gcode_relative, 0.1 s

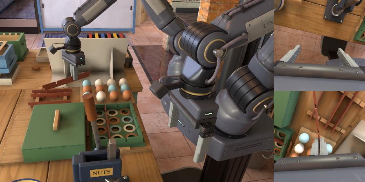R 503 -338 126, 0 0 -100, 42 -91 1, 3. L 328 302 269, 0 0 -100, 0 -100 0, 110. Base. Camera 593 659 631, -32 -81 -50, -94 33 6

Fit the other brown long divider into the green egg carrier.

T1 G91 G1 X-11.7 Y17.2 Z0.2 A0.2 B0.2 C4.1 S0.2
